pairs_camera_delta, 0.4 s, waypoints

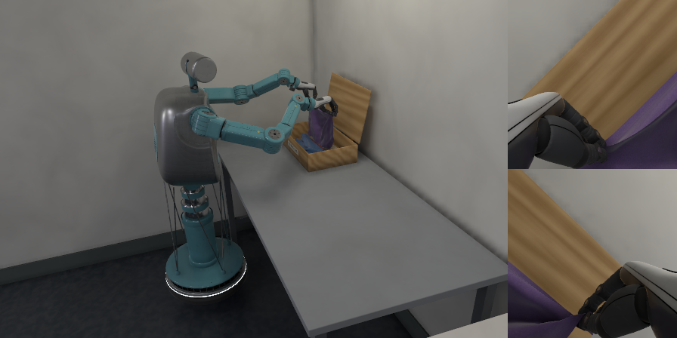R 398 -280 2077, 64 59 49, 71 -70 -9, 0, tips 14 42 124, 21 50 125, 2 46 125. L 328 -374 2298, 36 80 48, -90 43 -6, 0, tips 15 -40 126, 21 -51 126, 2 -48 125. Base. Camera 963, -8 -89 -44

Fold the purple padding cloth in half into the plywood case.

R: position x=-26 y=+24 z=+2 rotation rx=-0.3 ry=-0.8 rz=+1.6 thumb thumb_x=+5 thumb_y=+29 thumb_z=-14 index index_x=-2 index_y=-17 index_z=-8 middle middle_x=+2 middle_y=-9 middle_z=-5 | L: position x=-27 y=+25 z=+4 rotation rx=-0.6 ry=-1.3 rz=+2.9 grip=+1 thumb thumb_x=+4 thumb_y=-33 thumb_z=-15 index index_x=-2 index_y=+21 index_z=-10 middle middle_x=+2 middle_y=+9 middle_z=-5 | base forward=+0 left=+0 turn_left=+0.0
